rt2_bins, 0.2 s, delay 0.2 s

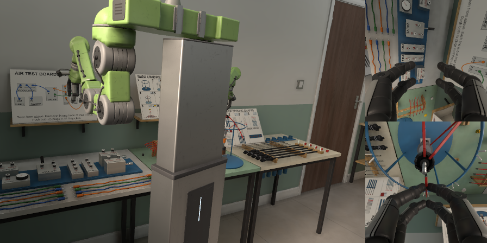R 337 -755 326, 29 -8 -95, 26 97 0, 0, tips 18 -6 146, 18 8 146, -18 5 145, -18 -5 145. L 555 113 420, 37 -7 -93, 91 -16 37, 40, tips 18 28 147, 18 -28 146, -18 -28 147, -18 28 146. Base. Camera -749 704 639, 68 -70 -22, -70 -71 7

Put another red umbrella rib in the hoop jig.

0 128 128 125 128 128 128 255 128 128 128 128 128 128 128 128 128 128 128 128 128 128 128 128 128 128 174 128 128 128 128 128 128 128 128 128 128 128 128 128 128 128
